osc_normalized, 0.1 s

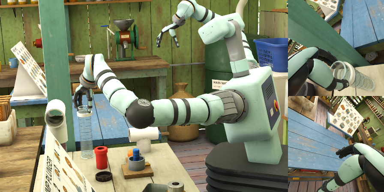R 493 -278 362, 0 0 -100, 100 0 0, 81, tips 13 -10 103, 18 89 104, 3 90 105. L 604 306 193, 0 0 -100, -94 34 0, 41, tips 13 -13 105, 18 -66 105, 3 -66 105. Base. Camera -259 1609 601, 41 -88 -23, -91 -42 -4

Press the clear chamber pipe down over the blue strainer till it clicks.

[0.000, 0.000, 0.000, 0.000, 0.000, 0.000, -1.00, 0.000, 0.000, 0.000, 0.000, 0.000, 0.000, 0.000, 0.000, 0.000, -0.002, 0.002, 0.045, 0.000, 0.000, 0.000, 0.36, 0.000, 0.000, 0.000, 0.000, 0.000, 0.000, 0.000, 0.000, 0.000, 0.000, 0.000, 0.000]
